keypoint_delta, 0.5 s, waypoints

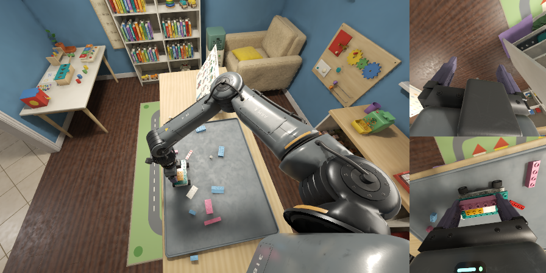R -153 739 256, 0 100 0, -13 0 99, 78. L -390 734 -542, 0 100 0, 58 0 82, 94. Base. Head -55 58. Camera 831, 0 85 53, 100 0 0

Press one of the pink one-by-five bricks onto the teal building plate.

R502505500498501511501501491 L500500500 B500500500
